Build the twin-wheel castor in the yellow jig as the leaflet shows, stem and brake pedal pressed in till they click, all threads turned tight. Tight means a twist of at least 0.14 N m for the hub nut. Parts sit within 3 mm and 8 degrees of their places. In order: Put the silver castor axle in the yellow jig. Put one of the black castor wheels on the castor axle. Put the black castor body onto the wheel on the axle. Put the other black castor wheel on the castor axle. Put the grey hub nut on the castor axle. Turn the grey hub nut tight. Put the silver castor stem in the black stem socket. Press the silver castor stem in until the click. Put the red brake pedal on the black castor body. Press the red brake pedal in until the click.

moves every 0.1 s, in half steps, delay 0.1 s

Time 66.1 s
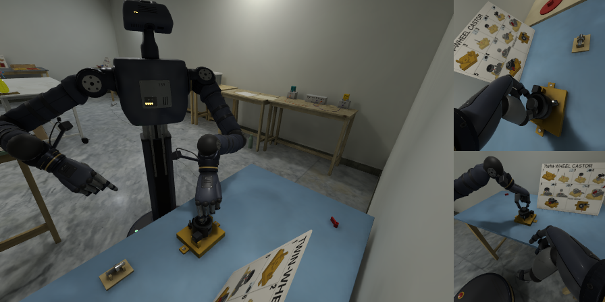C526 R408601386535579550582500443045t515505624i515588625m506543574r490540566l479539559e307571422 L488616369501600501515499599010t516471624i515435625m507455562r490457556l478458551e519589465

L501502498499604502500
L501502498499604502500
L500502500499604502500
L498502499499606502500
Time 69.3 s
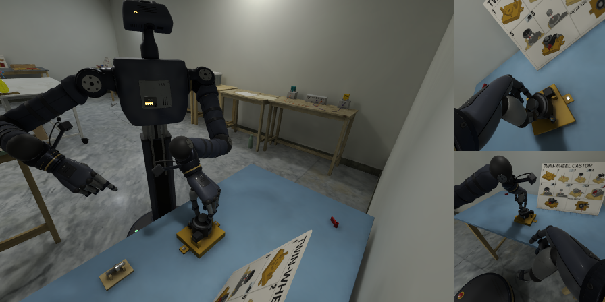C526 R408601386535579550582500443045t515505624i515588625m506543574r490540566l479539559e307571422 L487616369499600499417500556018t515476624i515430625m506457574r490460566l479461559e498593455

hold
L502500501
hold
hold
Lt500497500i500504500e505494498
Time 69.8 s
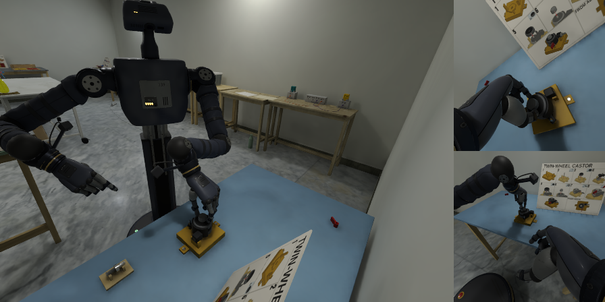C526 R408601386535579550582500443045t515505624i515588625m506543574r490540566l479539559e307571422 L488616370500600500417500556018t515476624i515430625m506457574r490459566l479461559e498593454

L499500502
Li500504500
L499500502500502500500t500497501i500504500
Lt500501501i499500500
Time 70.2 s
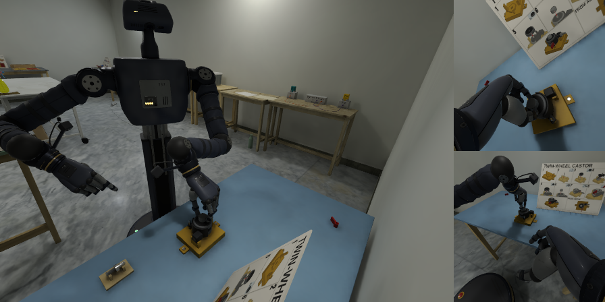C526 R408601386535579550582500443045t515505624i515588625m506543574r490540566l479539559e307571422 L488616370500600500417500556014t515474624i516433625m506457574r490459566l479461559e499592454

L500500500500506500500t500496499i500504499m500500499r500500499l500500499
L500502500500524500500t500491497i501509497m500500497r500500497l500500498
L502502501500546500500t500492498i501508498l501500497
L504500500500574500500t500492498i501509498m500500497r500500497
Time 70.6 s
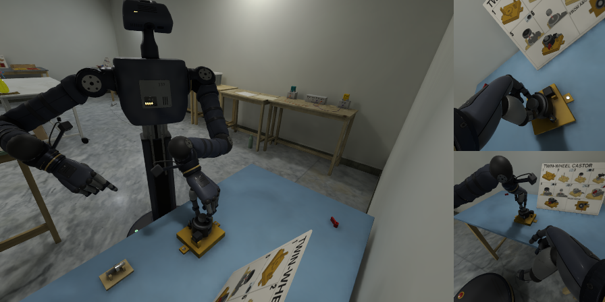C526 R408601386535579551582500443045t515505624i515588625m506543574r490540566l479539559e307571422 L487616370500600500425500567012t516472624i515435625m506456572r490459564l479461558e503593457

L504500497502594501500t500491498i501509498m500500497r500500497l501499497
L503500499502602501500t500490498i502510498m500500497r500500497e576478536
L501500498499604502500t500488497i502511497m500500497r500500497l500500498
L499500497499606502500i502512497m500500497r500500497l500500498
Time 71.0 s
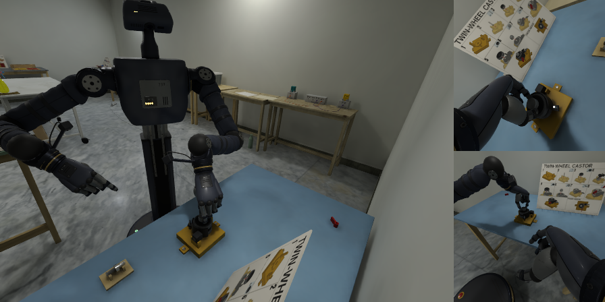C526 R408601386535579550582500443045t515505624i515588625m506543574r490540566l479539559e307571422 L488616369501600501487499599011t516472624i516435625m506456569r490460560l479460555e518589464

L499500497499604502500m500500497l500500498
L499500497499602502500t499489497m500500497r500499498l500499498
L499500497501600503500
L498500499501602503500m500499498r499499499l500499499
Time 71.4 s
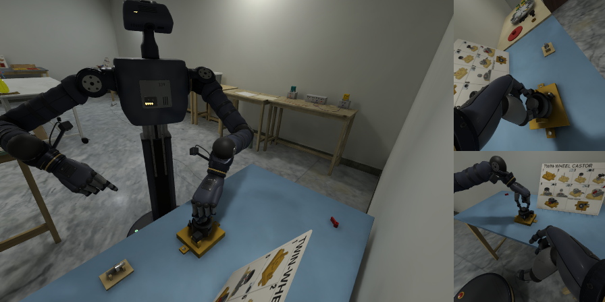C526 R408601386535579550582500443045t515505624i515588625m506543574r490540566l479539559e307571422 L488616369501600500560499580011t516472624i516436625m506456565r491459558l479460552e524580460

L498500499501604503500
L498500499500604500500m500499499r499499499l500499499
L497500501500602500500
L498500504502588501500
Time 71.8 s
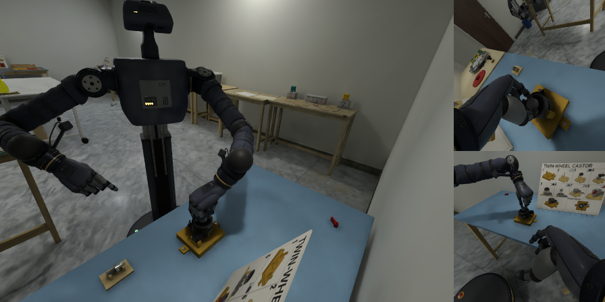C526 R408601386535579550582500443045t515505624i515588625m506543574r490540566l479539559e307571422 L487616369501600499599500514011t516472624i516436625m506455563r490458557l478459551e515569444

L500498504502566501500
L501498503500538500500
Lt499491498i501510497r500499499
L501498503501502498500t498495499i500506498
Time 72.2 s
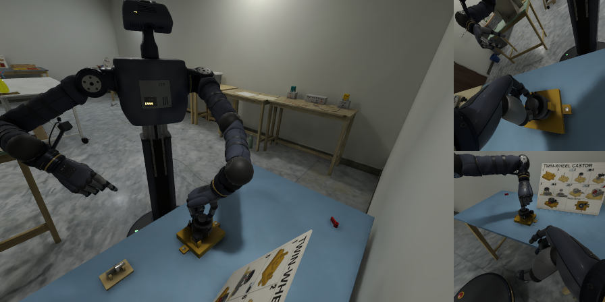C526 R408601386535579551582500443045t515505624i515588625m506543574r490540566l479539559e307571422 L487616369499600499596501473011t516472624i516435625m506455563r490458556l478458551e507562436

Lt498497499i500505499m500500501r500500501l500500501
Li501504499
Lt500498500i500502500r500500501
L500500500500498500500t501500500i501500500m500500499r500500499l500500499
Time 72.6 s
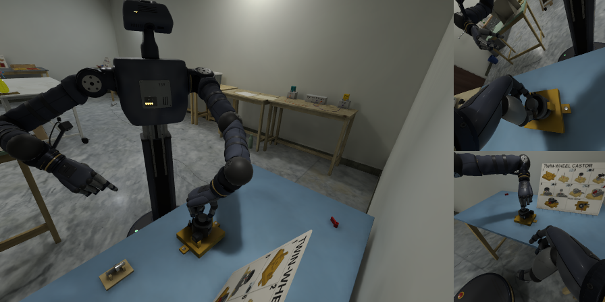C526 R408601386535579550582500443045t515505624i515588625m506543574r490540566l479539559e307571422 L487616369500600500596500473013t515473624i515435625m506455564r490458557l478458552e507562436

L500500500500480500500t501501500i500498500
L499500502500456500500t500503500i500497500
L501500503500430500500
L501500503500410500500
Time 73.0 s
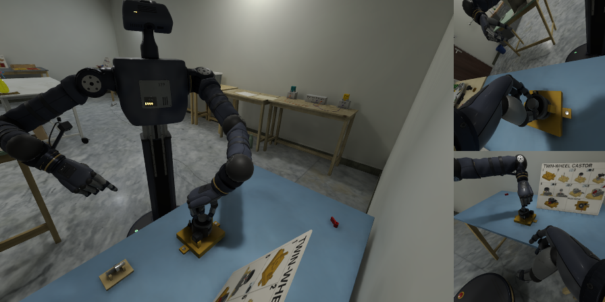C526 R408601386535579551582500443045t515505624i515588625m506543574r490540566l479539559e307571422 L487616369501600500600499504017t515476624i515432626m506455563r490458556l478458551e515570444

L502500501500400500500i500499500m500501503r500500502l501500501
L500500500499396502500i500499500m500501506r500500504l500500503
L498500499497398501500m500500506r500501503l501501503
L498500499498400499500m500500503r500502506l501502505
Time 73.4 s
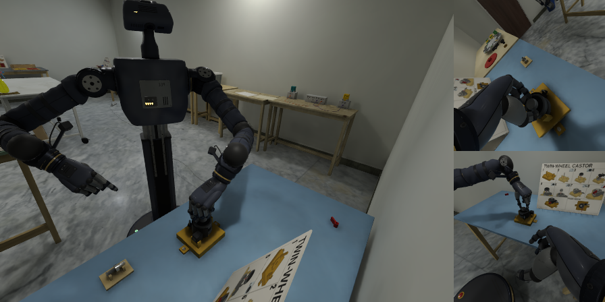C526 R408601386535579551582500443045t515505624i515588625m506543574r490540566l479539559e307571422 L487616369501600500569499573018t515476624i515430626m506456568r490458559l478459553e523580461

L498500499500400500500m500500502r500501505l501501503
L498500499499398502500m500500502r500500504
L501500498500398500500m500500502r500500502l500500502
L501500498500396500500m500500502r500500502
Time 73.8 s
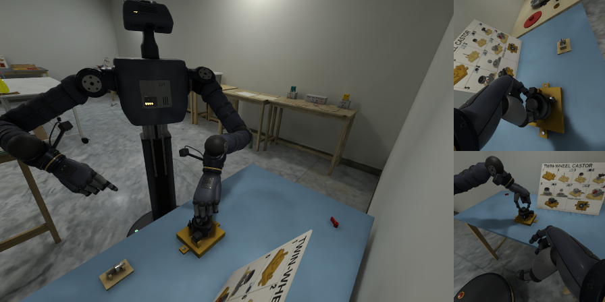C526 R408601386535579551582500443045t515505624i515588625m506543574r490540566l479539559e307571422 L487616369500600500499500600018t515476624i515430626m506456570r490459564l479460557e520587465

L501500498501396498500m500500502
L500500500501396498500m500500502r500500501l500500501
L501500503501410498500m500500502
L500502504503430499500m500500502e448498463
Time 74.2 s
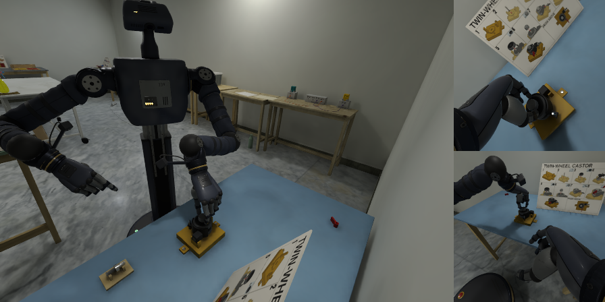C526 R408601386535579551582500443045t515505624i515588625m506543574r490540566l479539559e307571422 L487615369499600499431500573018t515476624i515430626m506457573r490460566l478460559e505592457

L500502504503456499500l501501501
hold
hold
hold
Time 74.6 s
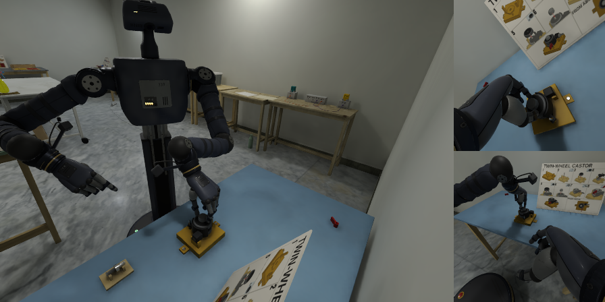C526 R408601386535579550582500443045t515505624i515588625m506543574r490540566l479539559e307571422 L488616370500600499419500558018t515476624i515430626m507457574r490460566l479461559e501591454

Lt500499500i500502500
Lt500495500i500506500
hold
Lt499496500i500506500
Lt500499500i500503499
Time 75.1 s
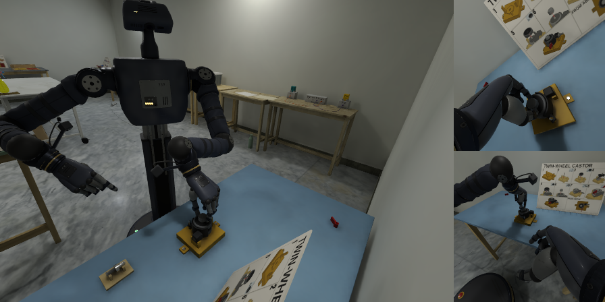C526 R408601386535579550582500443045t515505624i515588625m506543574r490540566l479539559e307571422 L487616370500600500419500558013t515473624i515434626m507457574r490460566l479461559e501591454

L500500500500506500500t500494498i501508497m500500499r500500498l500500499
L502500501500524500500t501488497i502512496m500500497r500500497l500500497
L504500500500548500500t501487496r500500497l501500497
L504500500500574500500t501487497i502512497m500500497r500500497
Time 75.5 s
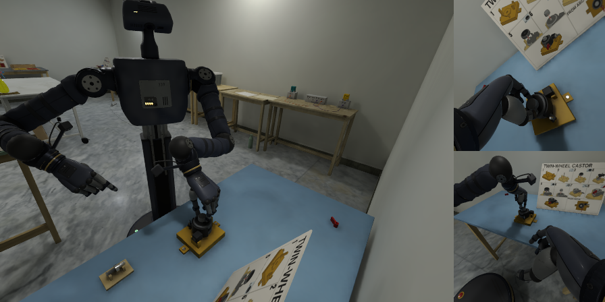C526 R408601386535579551582500443045t515505624i515588625m506543574r490540566l479539559e307571422 L487616370500600500427500568011t516472624i515436625m507456572r490460564l479461557e505592457

L503500499500594500500m500500497r500500497l501499498e573486542
L501500498500602500500t500488497m500500497r500500497l500500498
L501500498499604502500m500500497r500500497l500500498
L499500497499604502500m500500497r500499497l500500498
